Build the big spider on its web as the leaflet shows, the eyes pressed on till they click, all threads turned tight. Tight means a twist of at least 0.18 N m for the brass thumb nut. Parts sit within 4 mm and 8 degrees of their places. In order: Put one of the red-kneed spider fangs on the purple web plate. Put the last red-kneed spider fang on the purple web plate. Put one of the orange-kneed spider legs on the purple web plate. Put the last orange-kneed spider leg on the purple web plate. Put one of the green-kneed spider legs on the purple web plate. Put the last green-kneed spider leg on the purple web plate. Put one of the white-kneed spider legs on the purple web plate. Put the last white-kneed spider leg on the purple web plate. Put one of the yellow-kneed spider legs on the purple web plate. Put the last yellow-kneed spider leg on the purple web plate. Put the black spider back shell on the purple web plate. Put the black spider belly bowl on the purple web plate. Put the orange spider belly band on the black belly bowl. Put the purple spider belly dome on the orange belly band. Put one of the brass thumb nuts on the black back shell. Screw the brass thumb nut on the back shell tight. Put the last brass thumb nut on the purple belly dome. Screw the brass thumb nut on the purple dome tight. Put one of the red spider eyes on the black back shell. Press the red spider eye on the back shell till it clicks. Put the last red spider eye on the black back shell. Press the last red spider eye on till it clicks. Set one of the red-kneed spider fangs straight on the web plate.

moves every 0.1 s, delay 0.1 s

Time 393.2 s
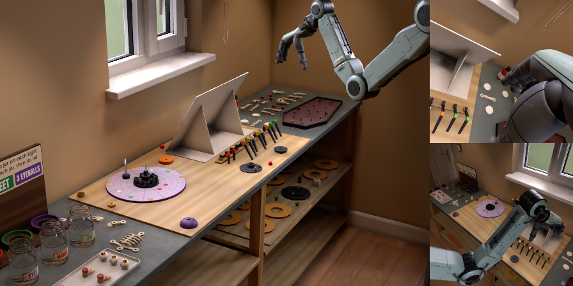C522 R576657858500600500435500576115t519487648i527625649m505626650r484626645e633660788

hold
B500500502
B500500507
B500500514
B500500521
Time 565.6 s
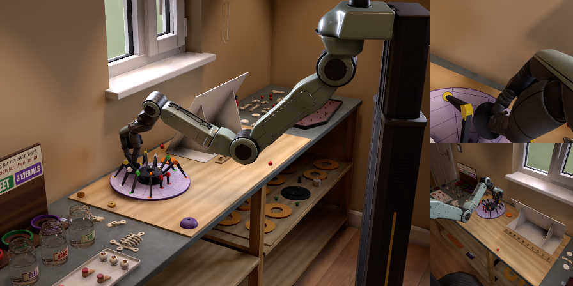C522 R420723766500600500429500570000t520544648i525564650m509554576r487552567e522694726

R491501494499494501500
R494502495499496501500
R496502497
R497502498500499500500
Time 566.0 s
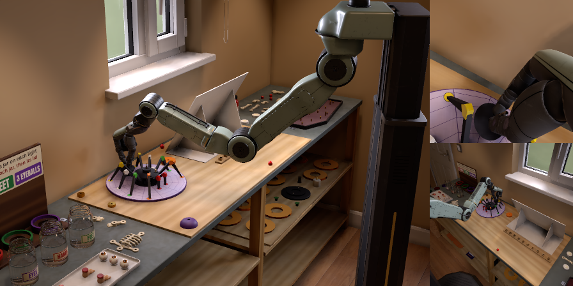C522 R416725764500600500423500564000t519544648i522564649m509554576r487552567e521693726

R499502499500499500500
R500501499
R501500500
R501499500
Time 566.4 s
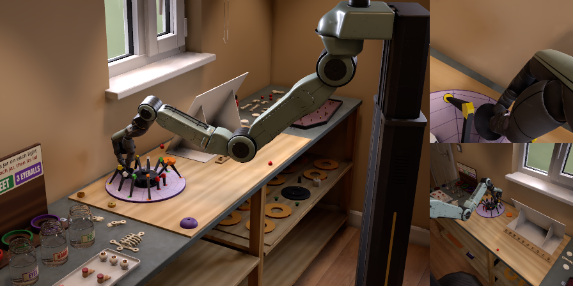C522 R415727763500600500423501563000t519544648i522565650m509554576r487552567e521693725

hold
hold
R501501500t503512497i501491497
Rt500501500i500499500
Rt500499500i500501500
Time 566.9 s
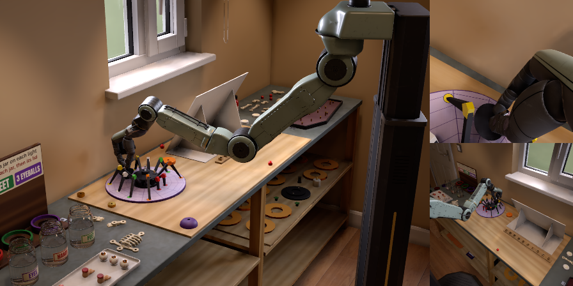C522 R415727763500600500423500563000t519544648i522565650m509554576r487552567e521693725

hold
Rt500499499i500500499
Ri500501500
Rt500496500i499504500
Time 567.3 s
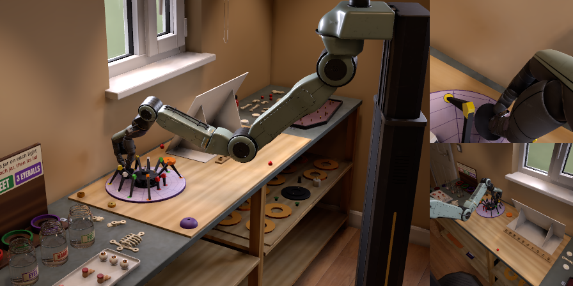C522 R415727763500600500423500563000t519542648i522567650m509554576r487552567e521693726

Rt501493500i499510500m500500502r500498505
Ri499510500m500499509r500496508
Rt500497500i499506500m499499506r500497509
Rm499497506r500499507
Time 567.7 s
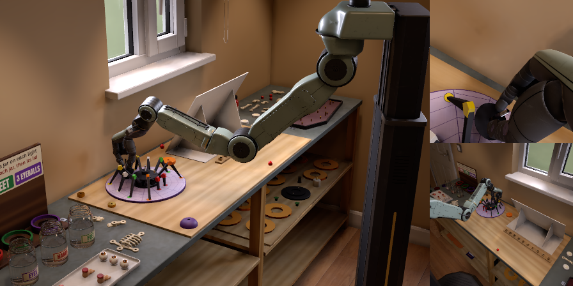C522 R415727763500600500423500563010t520536648i521576650m509553582r487549573e521693725

Rm500499505r500500505
Rm500499504
Rm500500503
R500499500m500501502
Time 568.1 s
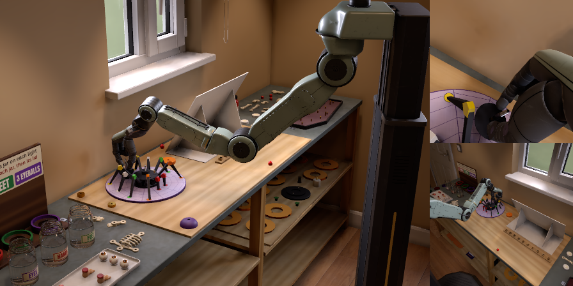C522 R415727763500600500423501563009t519535648i521577650m508551588r487548579e521693725

hold
R500498500
R500496500m500501501
R500492500
R500486500
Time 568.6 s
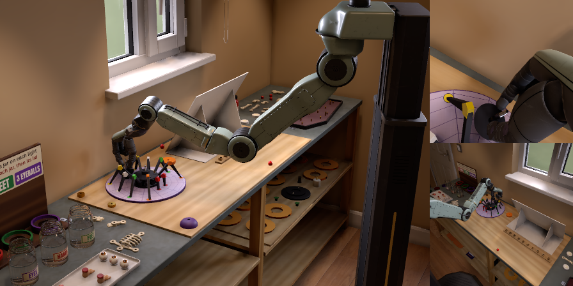C522 R416726763500600500423501563010t519535648i521577650m508552589r487548579e521693726

R500481500
R500479500
R501479501500497500500
R504481503500490500500
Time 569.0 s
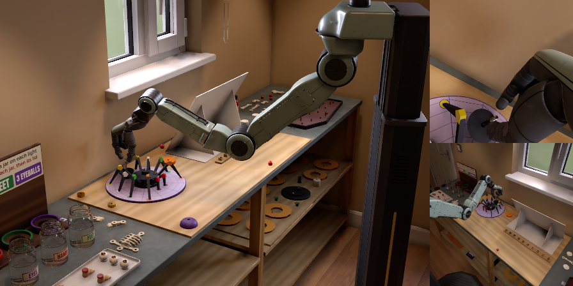C522 R416718763500600500422500563010t519535648i521577650m508552589r487548579e519691726

R507484507500482500500t501499500i500501500
R509489510500475500500t501504499i501496499m500500499
R509494510499471500500t500500501i500501500m499500500
R510497510499470500500t500501500i500499500
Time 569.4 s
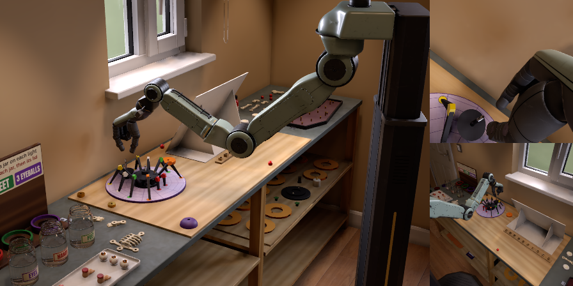C522 R419711766500600500407500537008t520537648i521575649m508552589r487548579e521691733

R510499510499469500500t501508498i501493498m500500498r500500498
R510501510499469500500t499500500i500502501m500500501r500500501
R509503509499471500500t500499500i500502500m500500501r500500501
R508505507499474500500t500504499i500496499m500500499r500500499
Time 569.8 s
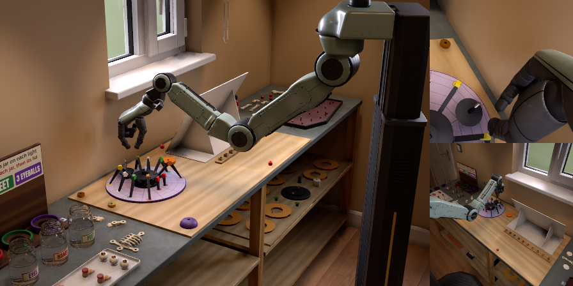C522 R424712771500600500401500486007t520538648i521576650m508552589r487548580e522688743

R505505506499480500500t500499500i499501500m500500501r500501500
R504507504500486500500t500505499i500495499m500500499r500500499
R502506502500492500500t501509498i502491498m500500496r500500497
Rt501512497i502488497m500500496
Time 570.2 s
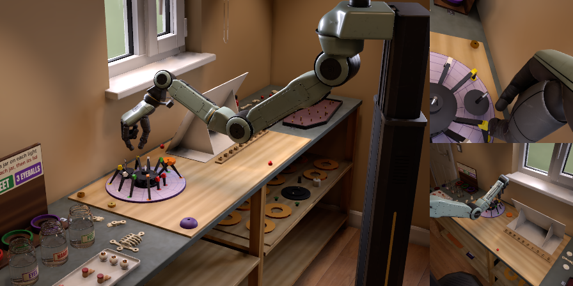C522 R425714773500600500407500463000t520544647i522570648m508552588r487549578e521684747

Rt500493502i499506502m500500502r500500502
Rt499488503m500500503
hold
R500503500m500500501
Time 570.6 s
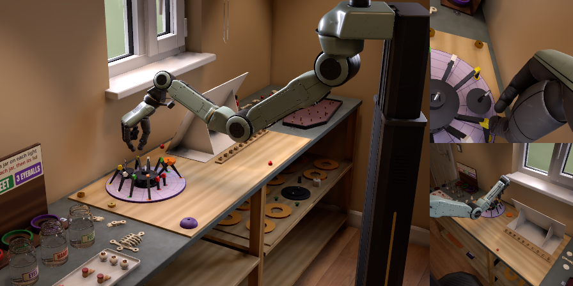C522 R425714773500600500407500463005t520539648i521574650m508552589r487549580e521684747

R501509500
R502515500500501500500
R501517500
R500515500
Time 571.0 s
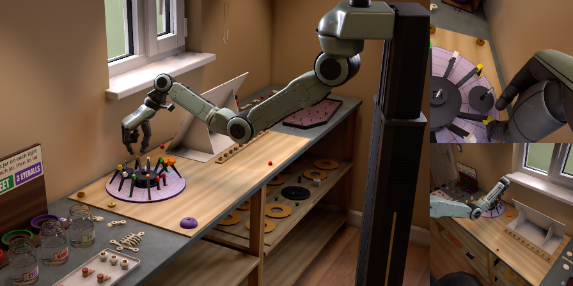C522 R426719773500600500407500464009t520536649i521575650m508552589r487549580e523686746

R500511500
R500508499t500503500i500497500
R500504499t499505500i500495500
R500502500t500505500
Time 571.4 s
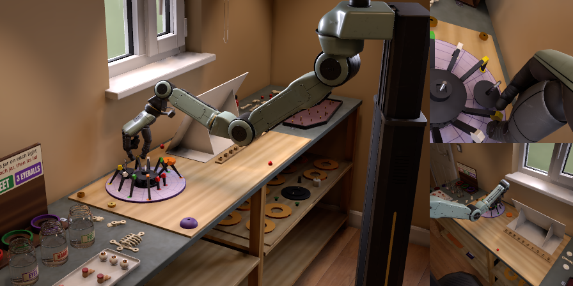C522 R426724773500600500407500464005t520539649i521573650m508552589r487549580e523687746

Rt500505500i501495500
Rt500504500i501495500
Rt500504500i501495500
Rt500505500i501495500
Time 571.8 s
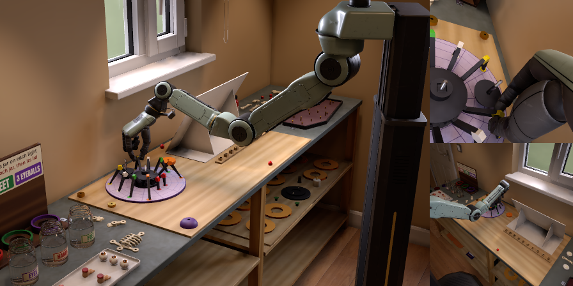C522 R426724773500600500407500464000t520543649i522568651m508552589r487549580e523687746

Rt500503499i500497499r500500499
R500500499500499500500t501507497i501493497m500500497r500500497
R499500499500496500500t501510496i501490496m500500496r500500496
R498500499500495500500
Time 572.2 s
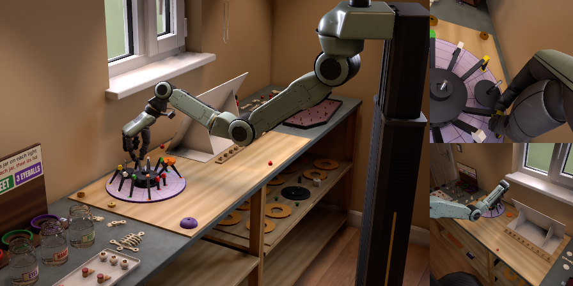C522 R426724773500600500407500463000t520544648i522567650m508552588r487549578e523687746

R497500499500495500500t501510497m500500496r500500497
R498500499500495500500i502490497m500500496r500500497
Rm500500496r500500497
R500500500m500500496r500501497
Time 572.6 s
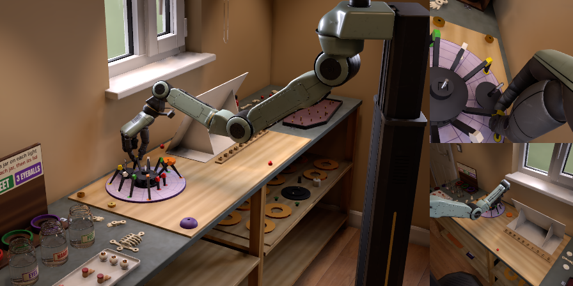C522 R425724772500600500410500456000t520544648i522567650m508553583r487549574e521684747

Rm500500496r500501497
hold
Rt500505498i500495498m500500499r500500499
Rt500501500i500499500m500500502r500499501
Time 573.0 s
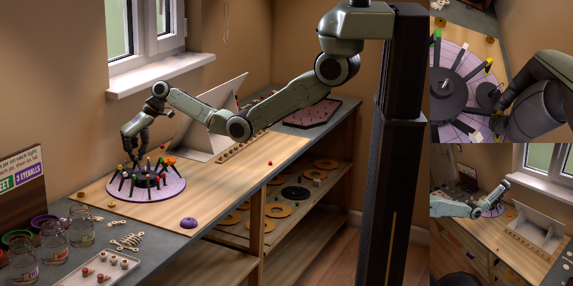C522 R425724772500600500410500456000t520544648i522566650m508553578r487550571e521684747

R500501500t500499500i500501500
R500500500
R500499500t500499500i500501500r500500501
Rt500499500i500501500
